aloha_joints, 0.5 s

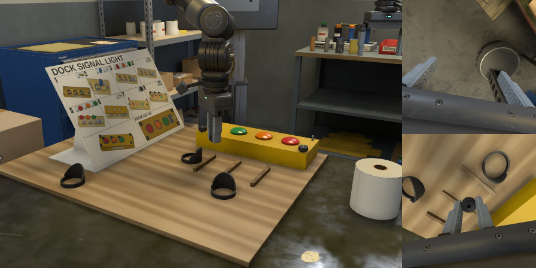R joints 91 -2 -127 66 -56 15 -128, 587 -63 103, 0 0 -100, -94 -35 0, 24. L joints -18 119 4 136 -59 8 144, 322 463 284, 0 0 -100, 0 -100 0, 110. Torso joints 831. Base. Camera 1537 -102 458, -94 1 -34, 1 100 0
[-0.320, 2.084, 0.065, 2.374, -1.023, 0.138, 2.514, 1.00, 1.589, -0.042, -2.218, 1.145, -0.975, 0.265, -2.236, 0.22, 0.831, 0.000, 0.000, 0.000]

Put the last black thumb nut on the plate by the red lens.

[-0.324, 2.085, 0.067, 2.375, -1.021, 0.135, 2.515, 1.00, 1.669, -0.097, -2.279, 1.281, -0.899, 0.288, -2.632, 0.15, 0.832, 0.000, 0.000, 0.000]
